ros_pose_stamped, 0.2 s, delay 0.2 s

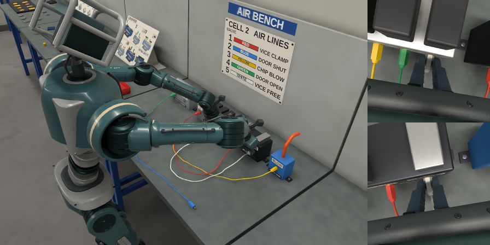R 619 -243 55, 46 -1 -89, 0 -100 1, 14. L 621 -45 55, 44 -1 -90, -1 -100 0, 14. Base. Camera -229 -903 943, 48 65 -58, 81 -59 0
right_pose: {position: {x: 0.6189, y: -0.2434, z: 0.0546}, orientation: {x: 0.971, y: 0.003, z: 0.239, w: 0.004}}
right_gripper: {position: 0.0145}
left_pose: {position: {x: 0.6209, y: -0.0453, z: 0.0552}, orientation: {x: 0.974, y: -0.006, z: 0.226, w: 0.004}}
left_gripper: {position: 0.0144}
base: {forward: 0.0000, left: 0.0000, turn_left: 0.000}

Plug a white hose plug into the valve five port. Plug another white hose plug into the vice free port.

right_pose: {position: {x: 0.6174, y: -0.2436, z: 0.0556}, orientation: {x: 0.971, y: 0.003, z: 0.239, w: 0.004}}
right_gripper: {position: 0.0325}
left_pose: {position: {x: 0.6205, y: -0.0448, z: 0.0569}, orientation: {x: 0.973, y: -0.005, z: 0.229, w: 0.006}}
left_gripper: {position: 0.0325}
base: {forward: -0.0004, left: 0.0000, turn_left: 0.000}
